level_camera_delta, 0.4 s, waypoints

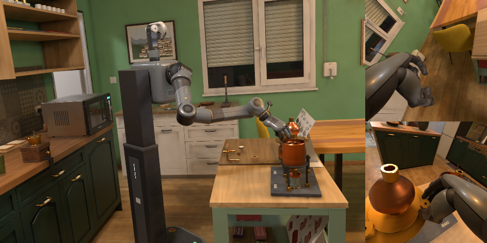R 476 458 1653, 35 91 21, 50 0 -87, 24, tips 17 27 123, 25 68 125, 6 67 124, -13 42 57. L -43 296 2619, 0 100 0, -81 0 -59, 17, tips 17 -23 108, 26 -69 109, 6 -44 75, -13 -40 67. Base. Camera 1464, -2 20 98, 100 8 0

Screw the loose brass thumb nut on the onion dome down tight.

R502497499501424499503t500498501i500500500m500501500r500498508 L500500500500500500500t500501500i500500500m500500500r500500499 B500500500
